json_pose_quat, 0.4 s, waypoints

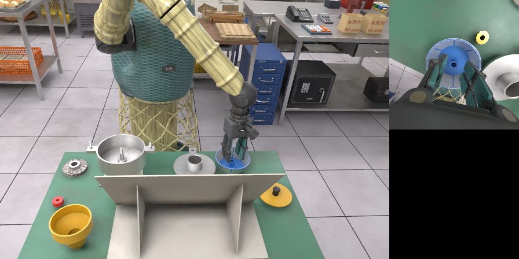R 690 97 60, -1 0 -100, 0 -100 0, 40. Camera 1412 -339 728, -76 30 -57, 34 94 5
{"arm": {"position": [0.690, 0.097, 0.060], "rotation": [0.002, 1.000, 0.002, -0.003], "gripper": 0.040}}

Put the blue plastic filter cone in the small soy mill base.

{"arm": {"position": [0.690, 0.096, 0.028], "rotation": [0.000, 1.000, 0.000, 0.000]}}
